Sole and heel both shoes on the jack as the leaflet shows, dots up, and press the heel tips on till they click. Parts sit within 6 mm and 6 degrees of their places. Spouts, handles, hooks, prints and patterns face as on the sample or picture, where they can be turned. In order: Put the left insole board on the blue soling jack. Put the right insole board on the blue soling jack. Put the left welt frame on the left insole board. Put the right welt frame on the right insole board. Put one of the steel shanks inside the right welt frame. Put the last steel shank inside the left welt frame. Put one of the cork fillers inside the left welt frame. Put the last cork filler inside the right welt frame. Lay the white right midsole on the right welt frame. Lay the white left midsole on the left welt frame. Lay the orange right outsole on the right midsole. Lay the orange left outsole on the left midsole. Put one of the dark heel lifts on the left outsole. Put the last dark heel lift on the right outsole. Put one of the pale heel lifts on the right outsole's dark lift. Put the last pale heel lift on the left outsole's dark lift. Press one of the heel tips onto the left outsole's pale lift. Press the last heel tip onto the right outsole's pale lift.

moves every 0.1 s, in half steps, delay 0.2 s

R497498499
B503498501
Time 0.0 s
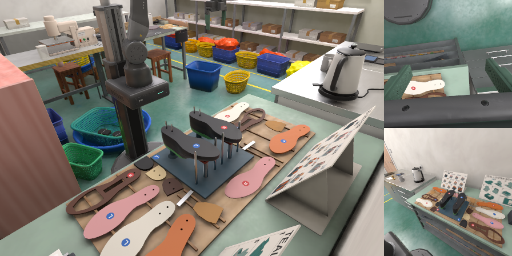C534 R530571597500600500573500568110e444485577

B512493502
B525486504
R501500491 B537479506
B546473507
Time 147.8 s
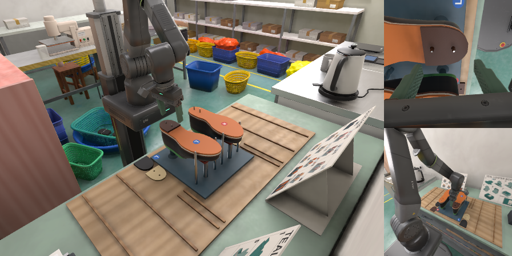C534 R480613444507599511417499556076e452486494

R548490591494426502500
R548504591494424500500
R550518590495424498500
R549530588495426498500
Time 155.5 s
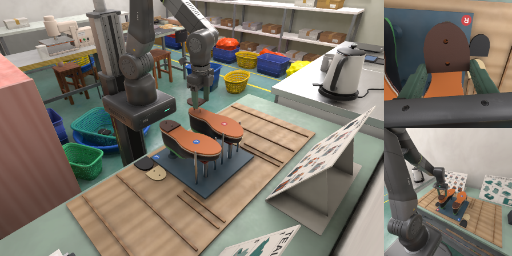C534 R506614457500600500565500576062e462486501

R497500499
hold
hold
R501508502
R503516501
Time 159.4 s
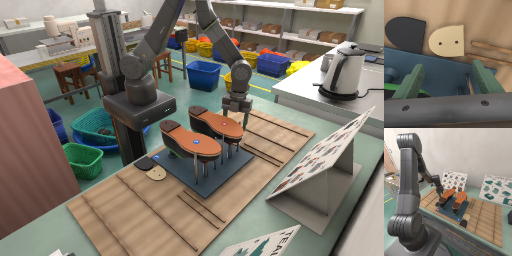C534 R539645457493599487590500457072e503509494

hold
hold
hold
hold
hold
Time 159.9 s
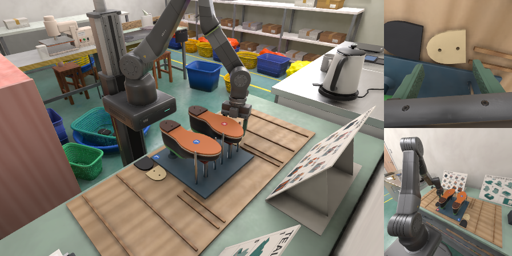C534 R540648457494599487590500457072e505511494

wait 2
R496518501
R496536501498498501500
R498546501
R498544501
R498530501
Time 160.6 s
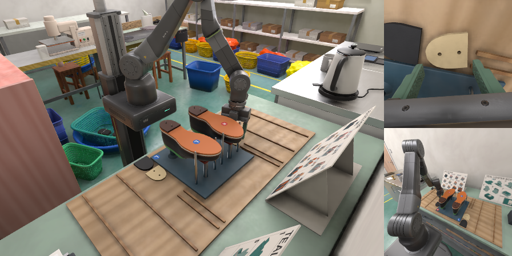C534 R539654457493599486591500458072e509515493

R498512501
R496502501
hold
hold
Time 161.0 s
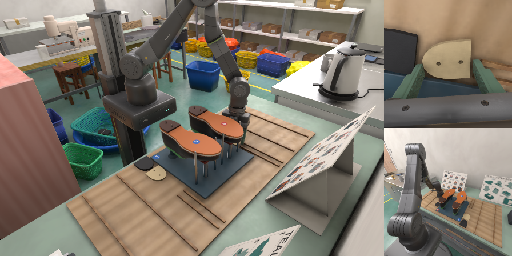C534 R539659458494599486591500458072e511518492

hold
R498498501500500500497
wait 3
R497500499500500500497
hold
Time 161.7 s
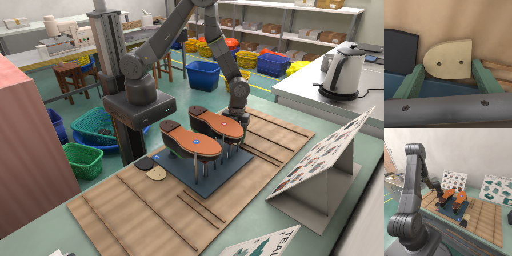C534 R539659458494599486591500458069e511518492

R498500501500500500497
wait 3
R497482499
R497462499
R498430501
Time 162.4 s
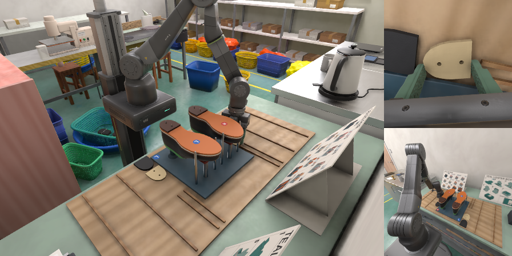C534 R539658458493599486591500458067e511517492

R496404501
R492382501500502500500
R483376500500504500500
R467380502500508500500
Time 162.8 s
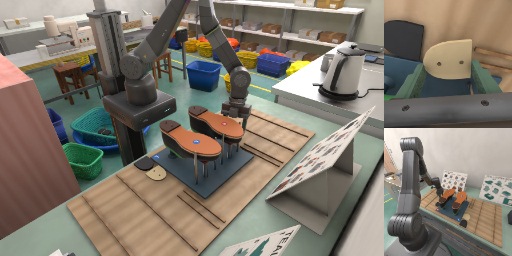C534 R539642458494599486591500458067e499505496

R448394503502512499500
R422416505500518500500
R399438505501524502500
R383460507501528502500
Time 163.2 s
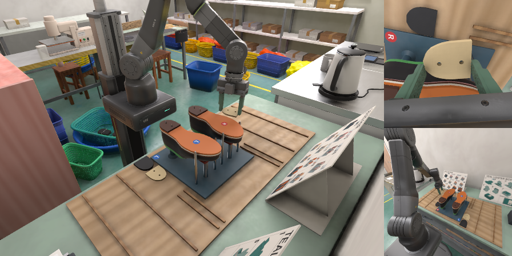C534 R531618458493599487587500451067e478492501

R379478509500530500500
R398494508500524500497
R425504506500518500500
R458514502501510502500
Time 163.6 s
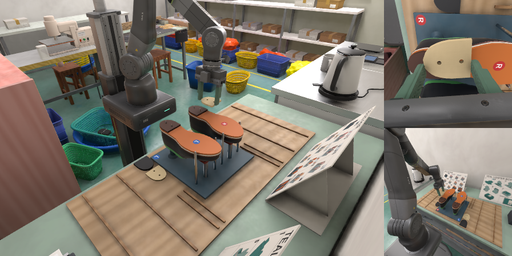C534 R507611460491599489576500435067e460486505

R483518500501504502500
R496514500
hold
hold
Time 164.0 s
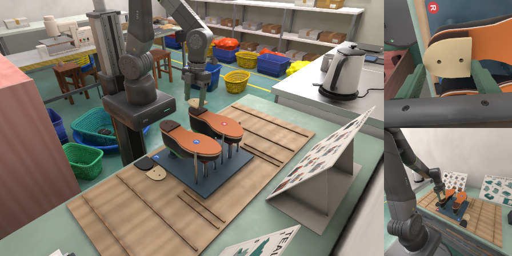C534 R499613460490599490571501430067e459485505

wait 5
R501500502
hold
hold
hold
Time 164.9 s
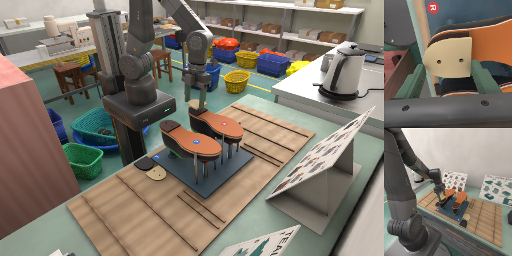C534 R499614460490599490571501430067e460486505

R497508499503500497500
R497516497506500493500
R497522497
R497522499
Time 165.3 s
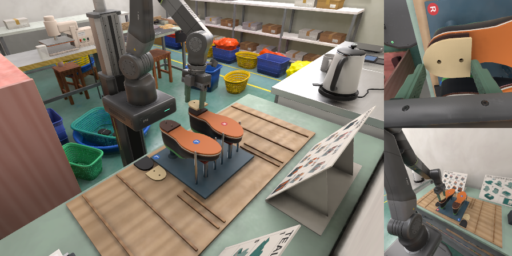C534 R499615460492599492571500430067e460486504

R498518501
R498510501
hold
hold
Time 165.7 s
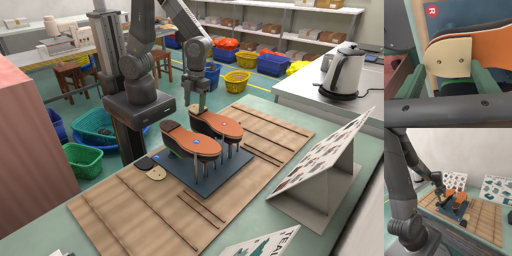C534 R499619460492599493571500430067e463487502

R498500501500498500509
hold
hold
hold
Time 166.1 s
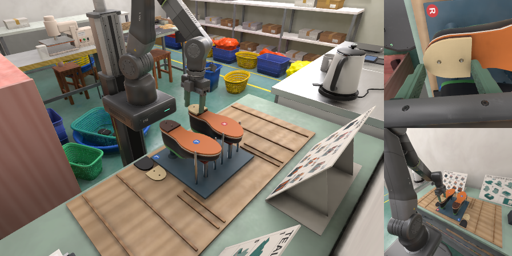C534 R499619460493599493572500431067e463487502

R500500500
hold
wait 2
R497484499500498500512
R496468495500492500500
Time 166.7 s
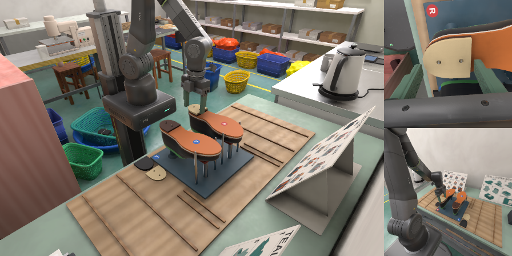C534 R499619460492599493572500431076e464487502

R489452487502474499500
R483444479502454499500
R479448469502436499500
R475460465502426499500
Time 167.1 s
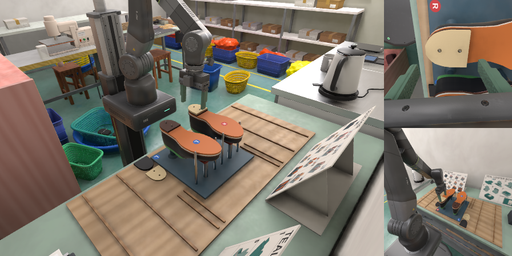C534 R497610457494600492584501445088e455484505

R475470463502424499500
R475476463500422500500
R474484465501422502500
R474490465503422501500
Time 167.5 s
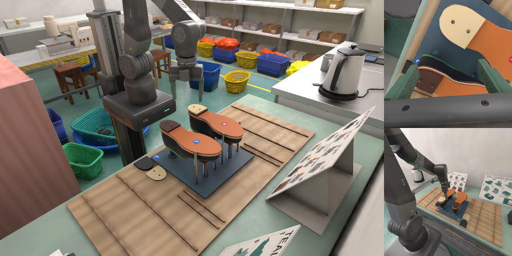C534 R492603449500600492600500498088e448483507

R473492463503420501500
R473494463501420502500
R474500465501422502500
R475502465501422502500
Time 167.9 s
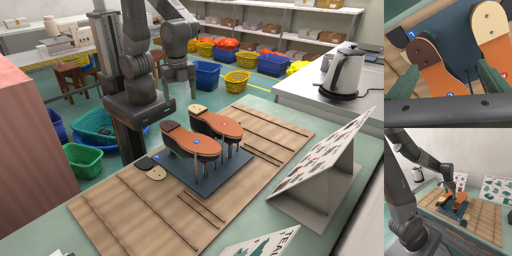C534 R486601441503600494585500553088e447483505

R474504465501422502500
R472508466501422502500
R473512463499420503500
R474514465499420503500
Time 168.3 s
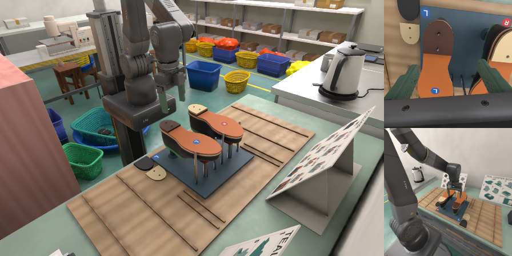C534 R480603434505600498542500591088e448484499

R474516465499422503500
R472520466499422503500
R471526464499422503500
R473530463499422503500
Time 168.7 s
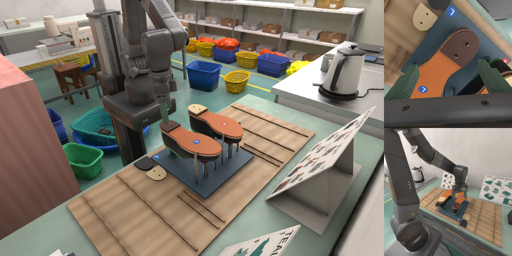C534 R475606426504600500485501599088e450486492

R474536465499422503500
R472542466498422501500
R472550466498422501500
R472562466498422501500
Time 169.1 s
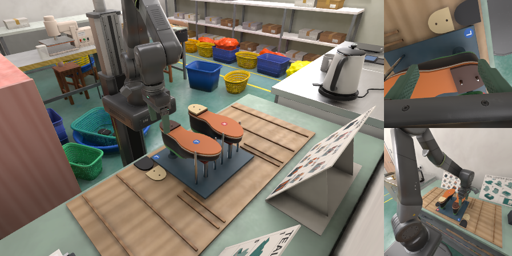C534 R469614418502600501434500575088e453490481

R474578465496426501500
R477592468496432501500
R482600477498448501500
R489596487498466501500
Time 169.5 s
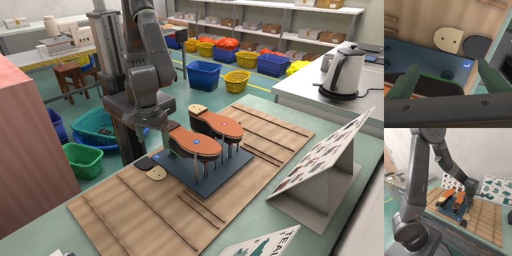C534 R463631411501600501404501529088e457498465

R493574494498482501500
R497546499
R499520503
hold
